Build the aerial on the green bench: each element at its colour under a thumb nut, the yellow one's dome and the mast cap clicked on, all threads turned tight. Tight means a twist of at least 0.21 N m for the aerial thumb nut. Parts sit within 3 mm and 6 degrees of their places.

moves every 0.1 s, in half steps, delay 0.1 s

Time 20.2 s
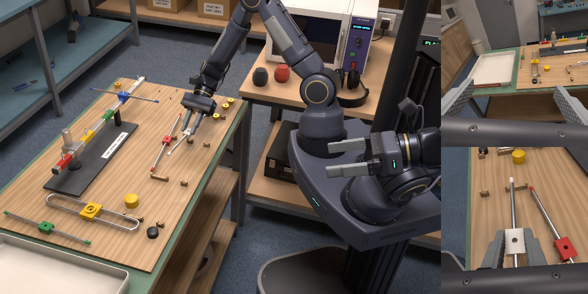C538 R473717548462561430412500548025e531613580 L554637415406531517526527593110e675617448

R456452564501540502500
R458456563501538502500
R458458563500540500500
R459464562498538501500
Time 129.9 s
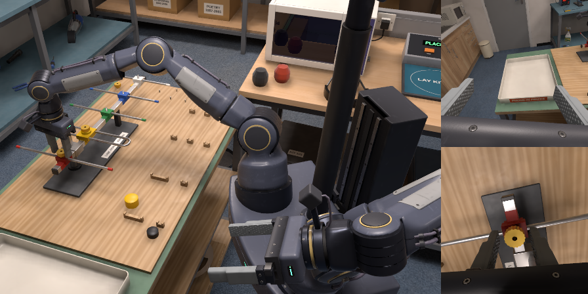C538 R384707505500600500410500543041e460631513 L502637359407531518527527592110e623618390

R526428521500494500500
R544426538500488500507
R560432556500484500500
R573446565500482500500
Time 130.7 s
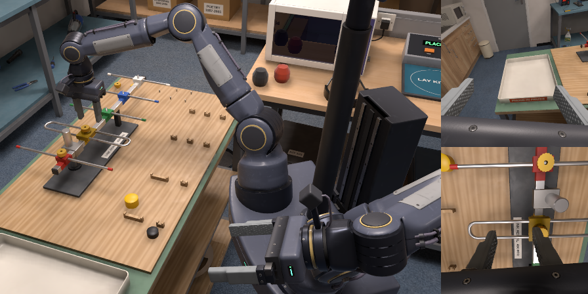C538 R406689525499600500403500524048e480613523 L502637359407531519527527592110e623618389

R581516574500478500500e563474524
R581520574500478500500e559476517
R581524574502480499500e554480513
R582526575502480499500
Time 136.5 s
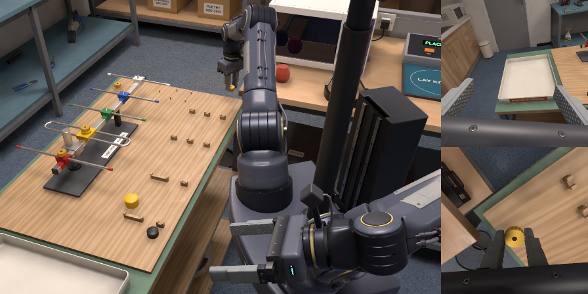C538 R514718623500600500425500434026e530624555 L502637360407531518527527592110e623618390

hold
hold
hold
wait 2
B498498502
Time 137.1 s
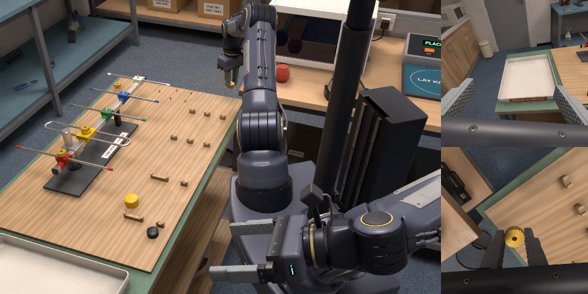C538 R514717623500600500425500434026e530623555 L502637360407531518527527592110e623618390

B494494506
B488487513
B481479520
B475472526
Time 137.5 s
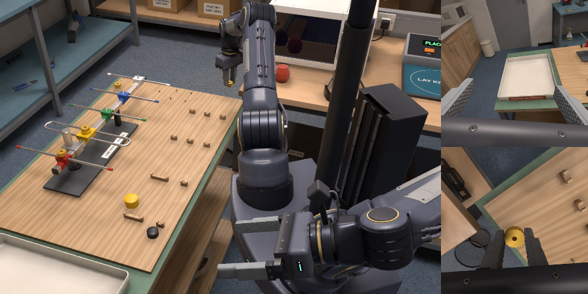C538 R510717627500600500427500431026e529623560 L507637363406531515524526593110e627618398

R501500502 B470466532
B465460537
B461454543
B458451546
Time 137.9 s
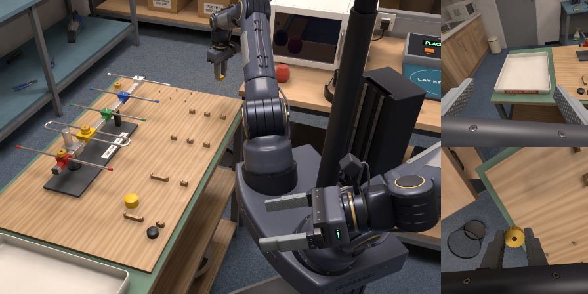C538 R502716638500600500434500425026e526623571 L522637375405531507516527595110e637618416

B455447550
B453445552
B453445551
B453445550
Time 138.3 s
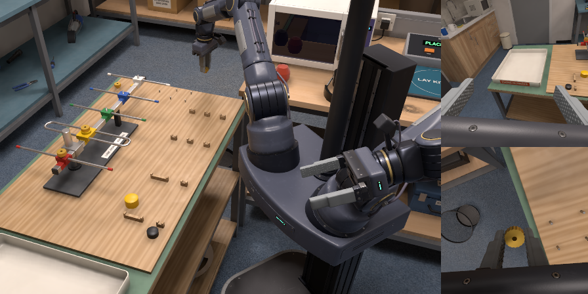C538 R483717657500600500447500415026e517623596 L545636401405531492500527596110e653618464

B454446550
B456448548
B459452546
B462455542
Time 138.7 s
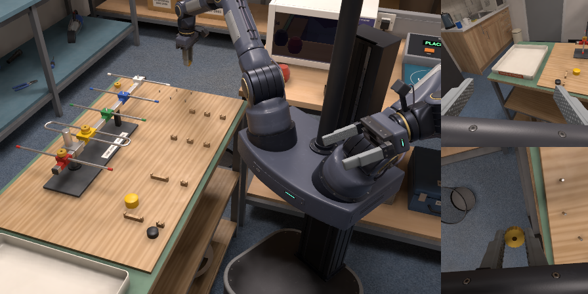C538 R464717671500600500459500409026e507623615 L562637426407531478487527595110e659618503

B467462536
B471467531
B477474525
B483482518
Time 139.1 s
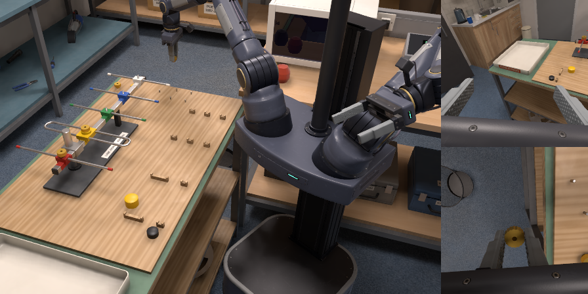C538 R451717679500600499468500405026e498623627 L570636444410531470478527594110e661618529

B489488511
hold
hold
hold
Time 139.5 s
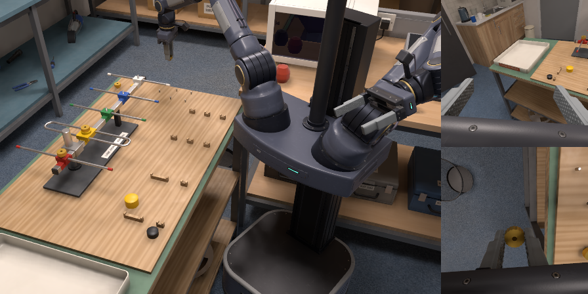C538 R448717680500600500469500405026e496623629 L572636448410531468476527593110e661618535

hold
hold
R495492484500494500500
R486484464500488500500
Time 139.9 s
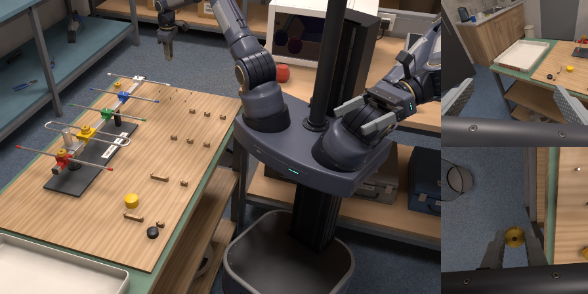C538 R448717679500600499471500404026e496623629 L572637448410531468476527593110e661618535

R475474440500480500500
R469468423500474500500
R462462405500468500500
R459460400500466500500
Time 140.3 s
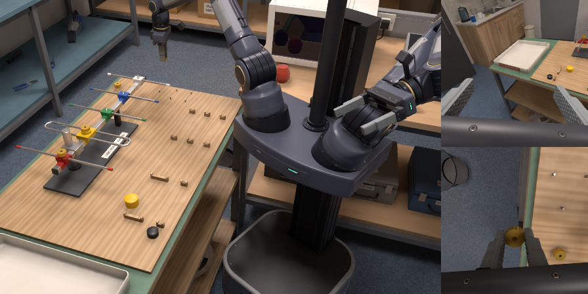C538 R442712667500600500485500401026e496617624 L572637447410531468476527593110e661618535

R457460397500464500500
R459460400500464500500
R461460399500464500500
R460460397500464500500e500478471
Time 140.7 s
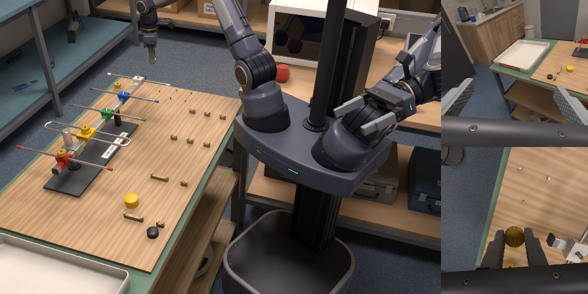C538 R432703644500600500513500401026e495608613 L572637447410531468476527593110e661618535

R460462402500466500500
R463466414500470500500
R473472432500476500500
R481480453500484500500
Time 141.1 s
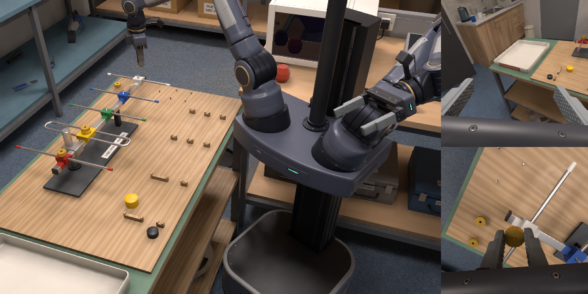C538 R425697628500600500533500406026e494606609 L572637447410531468476527593110e661618535

R492490477
R499496491498498501500
hold
hold
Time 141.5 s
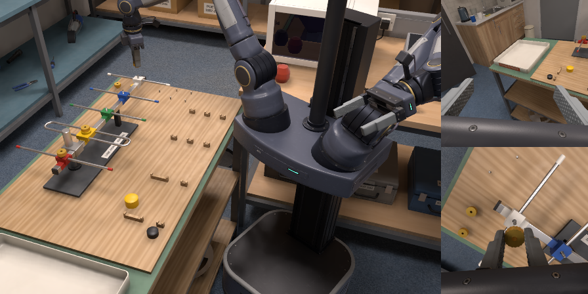C538 R424695623500600500538500407026e494605607 L572637447410531468476527593110e661618535

hold
hold
hold
R500500500
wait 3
R502508499
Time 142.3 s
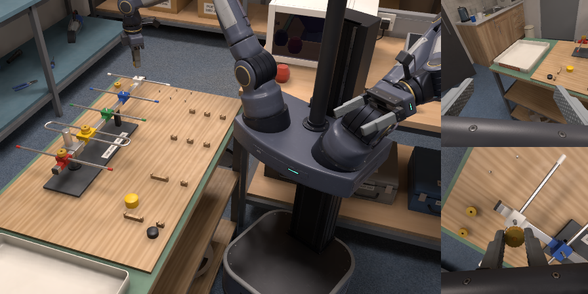C538 R424695623500600500538500407026e494605608 L572637447410531468476527593110e661618535

R503518498
R504522499
R503522501
R503520501
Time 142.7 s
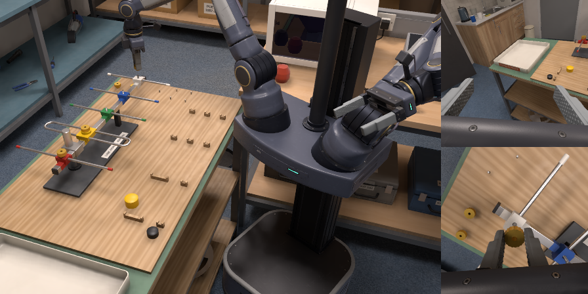C538 R424699624500600500538500407026e493606608 L572637447410531468476527593110e661618535

R502516499
R501512497
R498510497502500499500
R496508498
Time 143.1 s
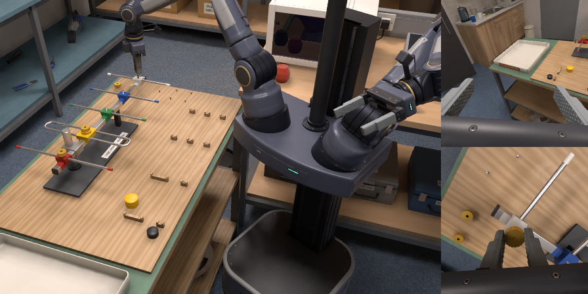C538 R424703624500600500537500407026e492607609 L572637447410531468476527593110e661618535

R496508498
R499510498
R501512497
R502518499
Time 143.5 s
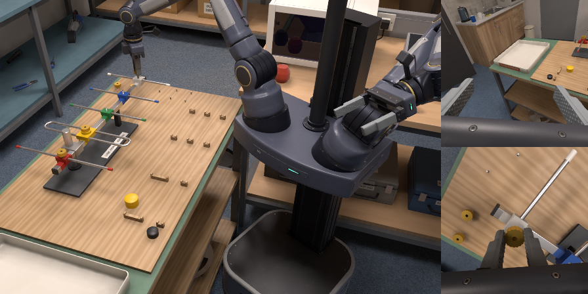C538 R423704623500600501538501407025e491608610 L572637447410531468476527593110e661618535

R502524499
R502526499
hold
hold
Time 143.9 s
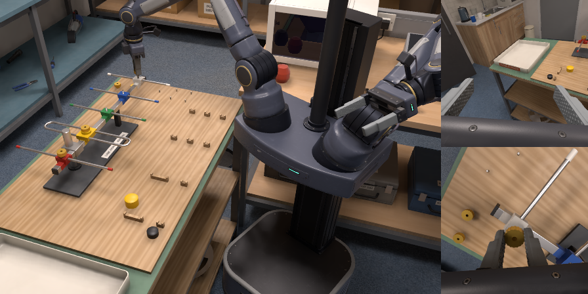C538 R423704623499600501537501407025e491608610 L573637447410531468476527593110e661618535

R502510499
R502496499
R502480499
R501464497
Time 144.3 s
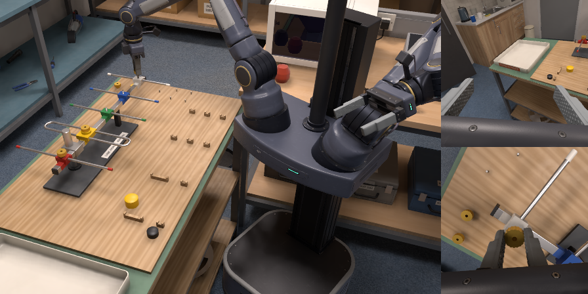C538 R423703623500600500537500407025e491608609 L572637447410531468476527593110e661618535

R499456496
R495460496
R495474496
hold
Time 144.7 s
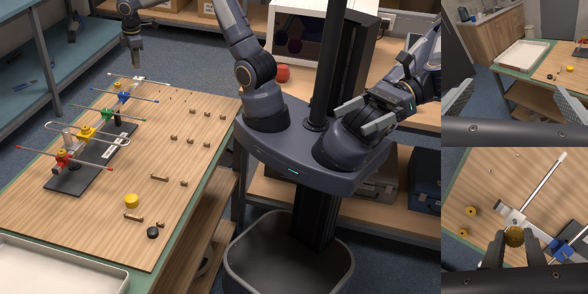C538 R423696623500600501537500407025e493606607 L572637447410531468476527593110e661618535

hold
hold
R506508501
R508518502e502506511
R511522502
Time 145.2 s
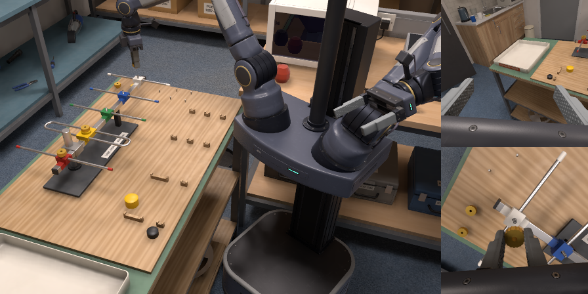C538 R423697623500600501538500407025e493606608 L572637447410531468476527593110e661618535

R508522502
R506520501
R503516498
R501512497
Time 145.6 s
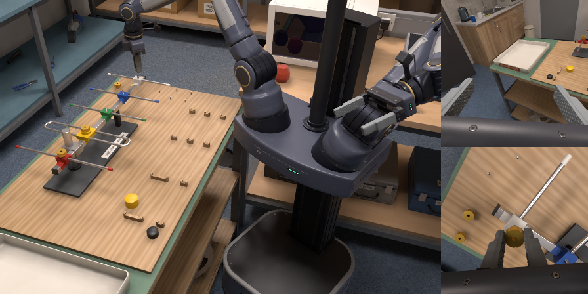C538 R424701624500600500537500407025e493607609 L572637447410531468476527593110e661618535

R498510497
R496510498
R494510499
R497510499
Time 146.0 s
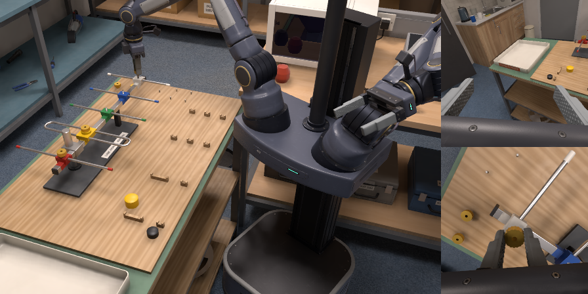C538 R423704623500600500538500407025e491609610 L572637447410531468476527593110e661618535

R502510499
R502512499
R502512499
R502508499
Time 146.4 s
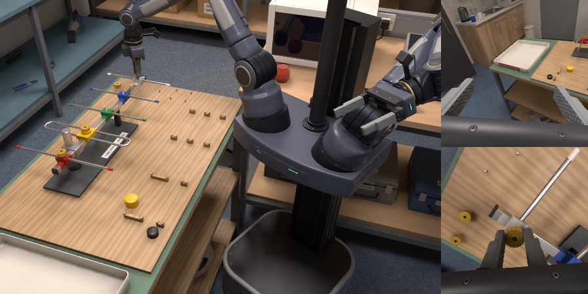C538 R423706623500600500537500407025e491609610 L572637447410531468476527593110e661618535

hold
hold
R503502501500546500500
R503502501500592500500
R503502501500614500500
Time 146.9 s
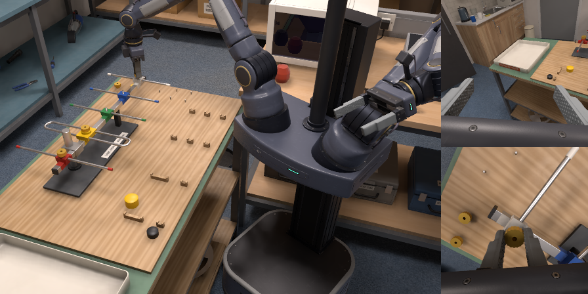C538 R423707623500600500527500404025e490609610 L572637447410531468476527593110e661618535

R503502501500616500500
R503502501500616500500e493498490
R503502501500620500500
R503502501500618500500
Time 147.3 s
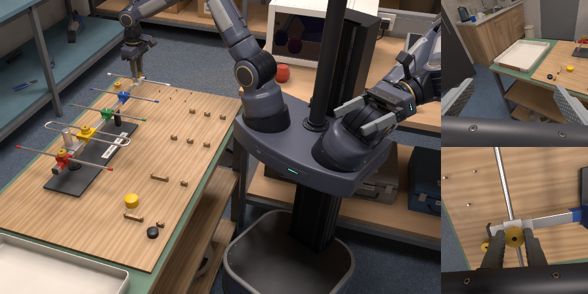C538 R423707623500600500449500414025e489608607 L572637447410531468476527593110e661618535

R503502501500620500500
R503502501500620500500
R503502501500620500500e495498489
R503502501500618500500
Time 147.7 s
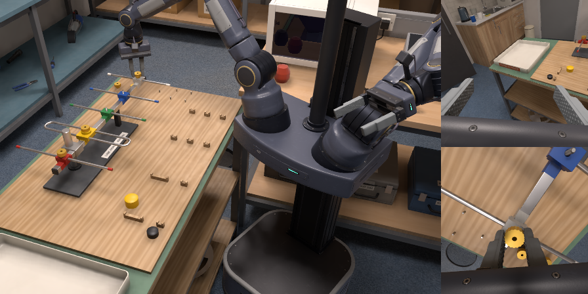C538 R423707623500600500402500480025e487607603 L572637447410531468476527593110e661618535

R503502501500618500500
R503502501502618499500
R503502501502616499500
R503502501502618499500e493498490
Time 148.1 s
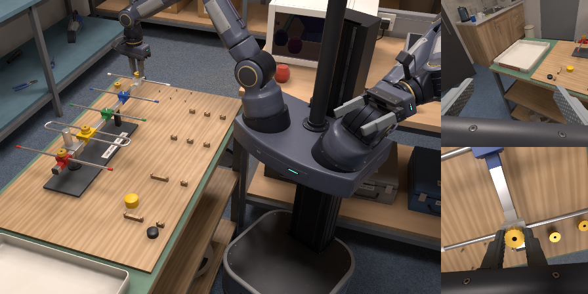C538 R423707623500600500419500559025e486607600 L572637447410531468476527593110e661618535

R503504501502614499512
R503502501500574500500
R503502501500534500500
R501500502500514500500
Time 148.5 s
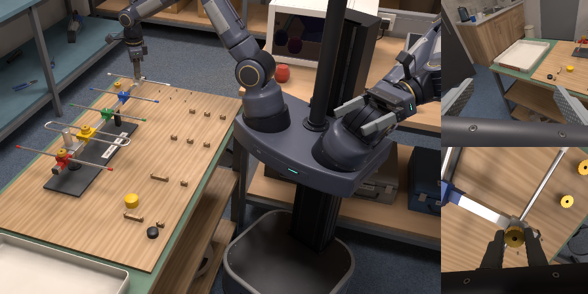C538 R423707623500600500477500597033e485606598 L572637447410531468476527593110e661618535

R502498499502500499500
R502498499502458499500
R501498497500412500500
R502498499498388501500
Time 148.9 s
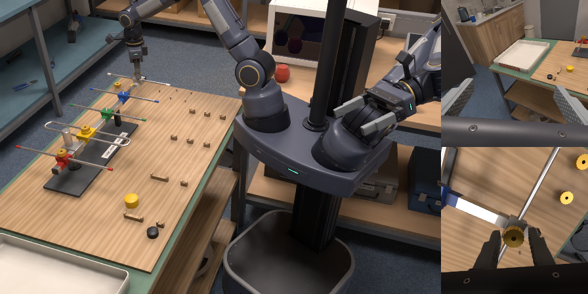C538 R424707623500600500472500596037e485606598 L572637447410531468476527593110e661618535

R502498499500384500500
R500498500500382500500e509504518
R499498498500384500500
R501500502500384500500
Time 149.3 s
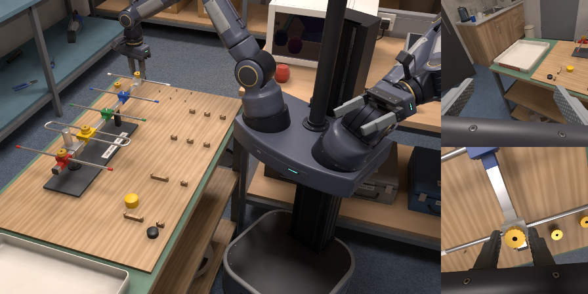C538 R423707623500600500411500546037e486607601 L572637447410531468476527593110e661618535

R502498499500384500500
R502498499500384500500
R502498499500384500500e509504521
R502500499500380500500
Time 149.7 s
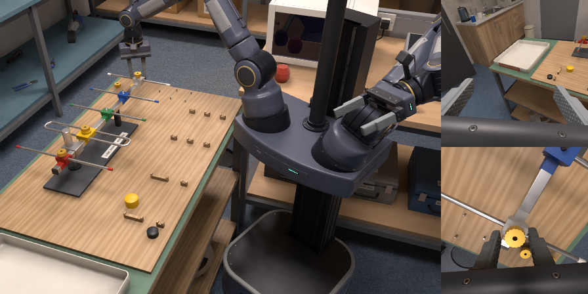C538 R423707623500600500410500456037e488608605 L572637447410531468476527593110e661618535

R502500499500382500500
R501498497499384498500
R502498499499386498500
R502498499500384500500e509508521
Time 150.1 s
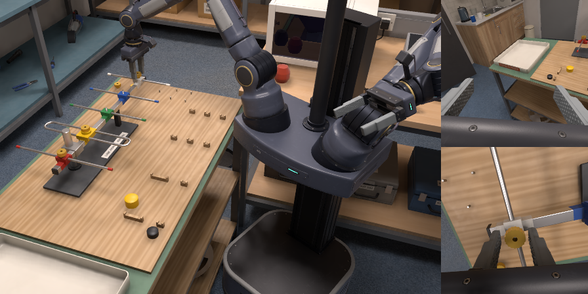C538 R423707623500600500473500404037e489609608 L572637447410531468476527593110e661618535

R502498499500382500500
R502498499500382500500
R499498498500382500500
R502500499500384500500
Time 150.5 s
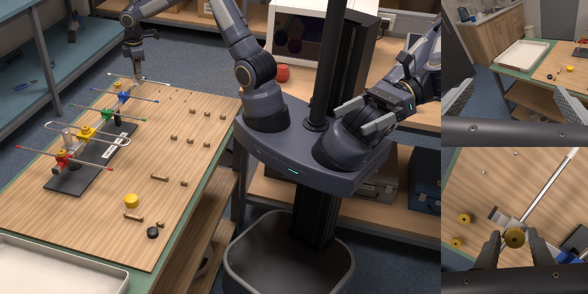C538 R423707623500600500545500410037e490610611 L572637447410531468476527593110e661618535

R502498499500380500500e510512522
R502498499500384500500
R500498500500384500500
R502498499500384500500
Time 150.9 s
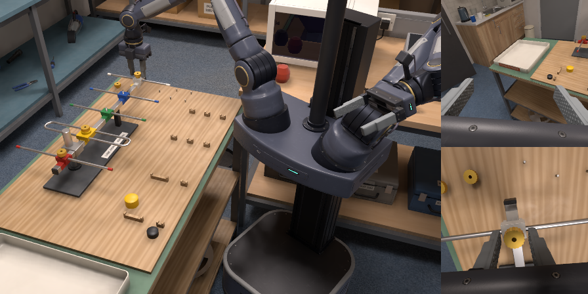C538 R424707623500600500598500483037e493612616 L572637447410531468476527593110e661618535

R502498499500382500500
R502498499500384500500e510516527
R499500498500392500478
R500500500500422500500
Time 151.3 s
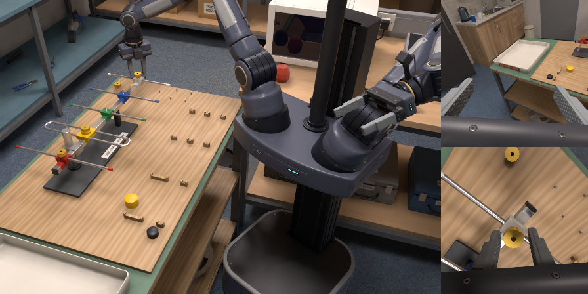C538 R424707623500600500585500553037e494614619 L572637447410531468476527593110e661618535

R501498497500458500500
R502498499500484500500
hold
hold
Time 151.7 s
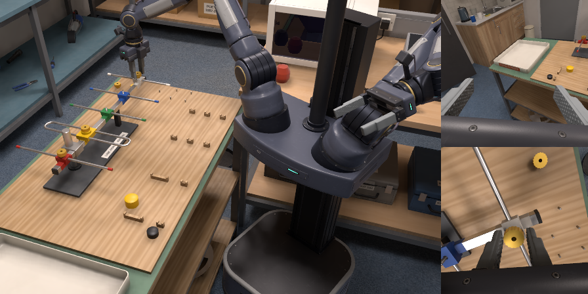C538 R423707623500600500558500581026e495616622 L572637447410531468476527593110e661618535

hold
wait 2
R503498501500546500500
R503500501500592500500
R503500501500616500500
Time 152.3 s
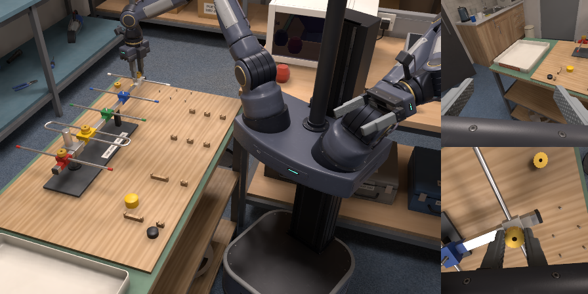C538 R423707623500600500566500575025e495616621 L572637447410531468476527593110e661618535

R503500501500616500500e492488481
R503500501500614500500
R503500501500614500500
R503500501500618500500
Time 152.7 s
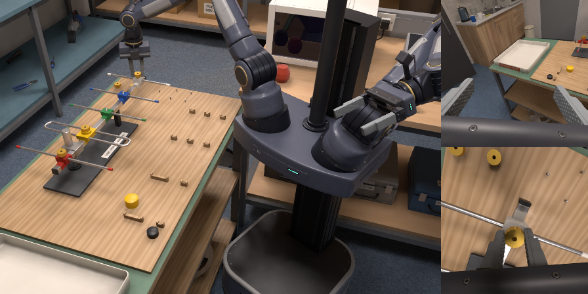C538 R423707623500600500600500504025e493613617 L572637447410531468476527593110e661618535

R503500501500618500500
R503500501500616500500e493492485
R503500501500614500500
R503500501502618499500
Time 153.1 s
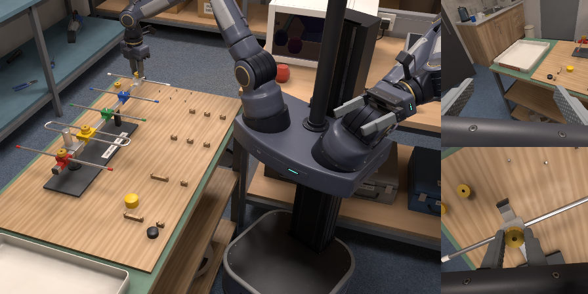C538 R423707623500600500572500430025e491610613 L572637447410531468476527593110e661618535

R503500501502616499500
R503500501500616500500
R503500501500614500500e494496487
R503500501500616500500
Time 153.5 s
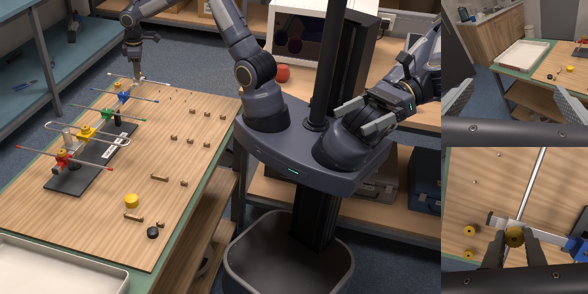C538 R423707623500600500487500401025e489609608 L572637447410531468476527593110e661618535

R503500501500614500500
R503500501500616500500
R503500501500614500500
R503500501500616500500e493500490
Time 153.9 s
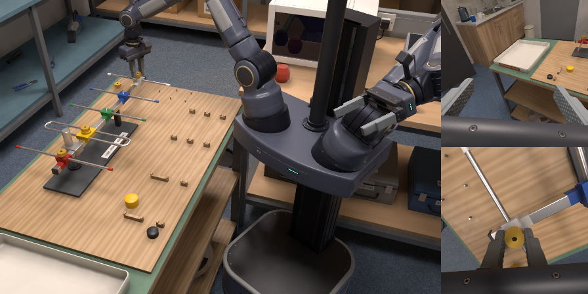C538 R423707623500600500426500433025e488608605 L572637447410531468476527593110e661618535

R503500501500614500500
R503500501500614500500
R503500501500616500500
R503500501500614500500
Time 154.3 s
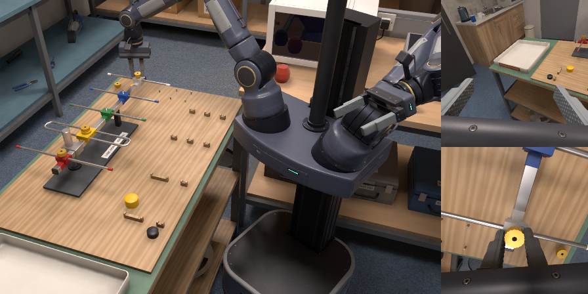C538 R423707623500600500400500508025e487607603 L572637447410531468476527593110e661618535

R503500501500614500500
R503500501500616500500e495500492
R503500501500610500512
R503500501500574500500
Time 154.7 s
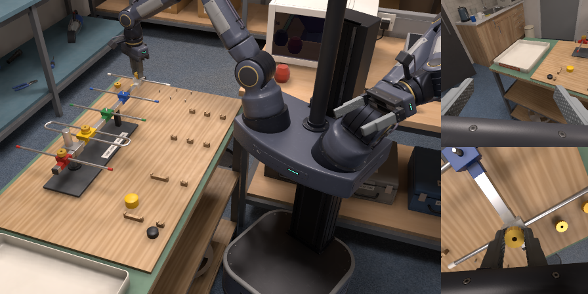C538 R423707623500600500437500578025e486607600 L572637447410531468476527593110e661618535

R503500501500534500500
R503500501500512500500
R502500499500498500500
R501498497500456500500
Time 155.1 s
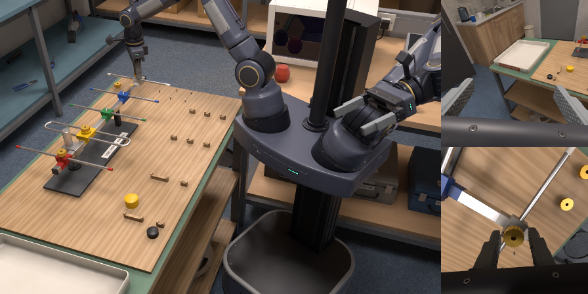C538 R424707623500600500468500595037e485607599 L572637447410531468476527593110e661618535

R501498497500412500500
R500498500500388500500
R500498500500384500500
R502498499500382500500e508502519
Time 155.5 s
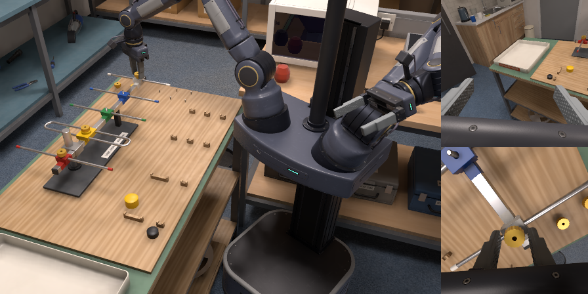C538 R423707623500600500420500560037e486607601 L572637447410531468476527593110e661618535

R502498499500382500500
R502500499500382500500
R501500497500384500500
R502498499500384500500
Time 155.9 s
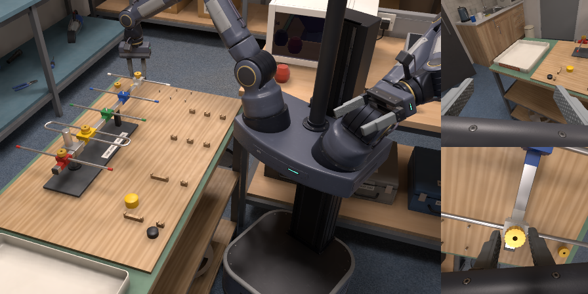C538 R423707623500600500402500480037e487607604 L572637447410531468476527593110e661618535

R502498499500382500500e509506521
R500498500500382500500
R500498500500384500500
R502498499500384500500
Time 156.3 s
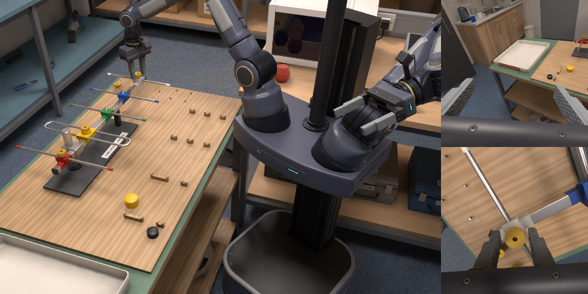C538 R423707623500600500450500414037e489608607 L572637447410531468476527593110e661618535

R502500499500384500500
R502500499500382500500e509510521
R502498499500384500500
R502498499500384500500
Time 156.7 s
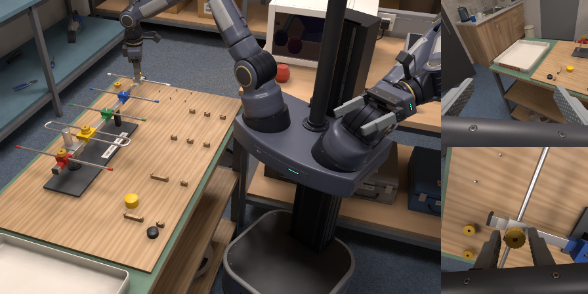C538 R423707623500600500529500404037e491610611 L572637447410531468476527593110e661618535

R502498499500382500500
R502500499500382500500
R500498500500384500500e508512523
R499498498500382500500
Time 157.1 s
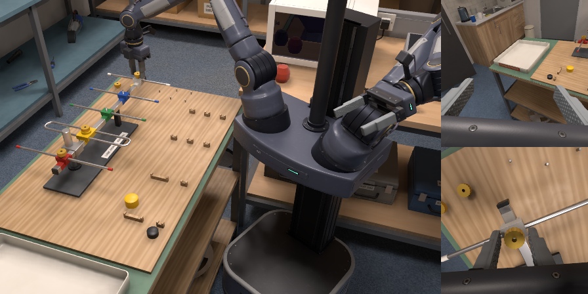C538 R424707623500600500590500457037e492612615 L572637447410531468476527593110e661618535

R500498500500382500500
R502500499500382500500
R502498499500384500500e509514525
R502498499500384500500
